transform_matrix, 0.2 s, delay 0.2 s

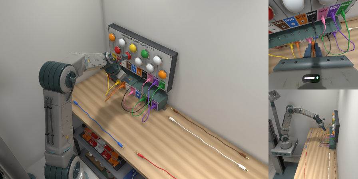R 597 179 182, 56 -10 -82, -17 -99 0, 12. Base. Camera -46 -487 960, 54 50 -68, 69 -72 1
matrix: 0.809 -0.172 0.562 0.597 -0.139 -0.985 -0.102 0.179 0.571 0.004 -0.821 0.182; gripper: 0.012
base: 0.000 0.000 0.000

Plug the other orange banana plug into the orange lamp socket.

matrix: 0.819 0.007 0.573 0.670 0.005 -1.000 0.004 0.196 0.573 0.000 -0.819 0.166; gripper: 0.000
